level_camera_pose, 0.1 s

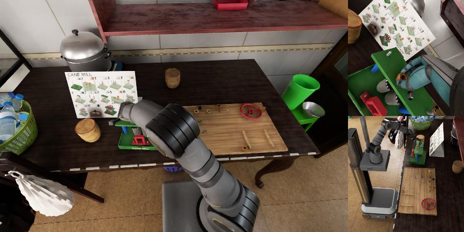R -211 622 463, -2 100 1, -22 -1 98, 19, tips 14 23 104, 19 53 105, 4 55 105. Base. Camera 1544, 0 79 61, 100 0 0
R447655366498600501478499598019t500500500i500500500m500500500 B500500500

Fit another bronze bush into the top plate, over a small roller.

R447656366498600501478499597004t501519494i498487496m500494498
